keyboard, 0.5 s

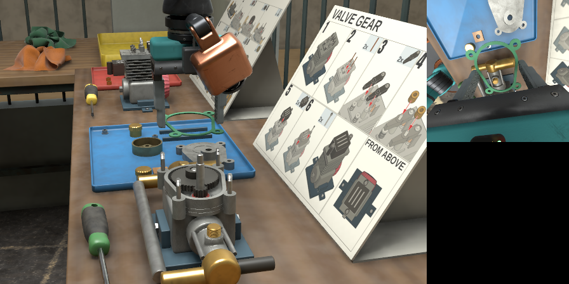R -35 252 797, 0 100 0, 98 0 22, 79. Camera 373, 0 35 94, 100 0 0

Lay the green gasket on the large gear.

> d10 r26 s106 x1
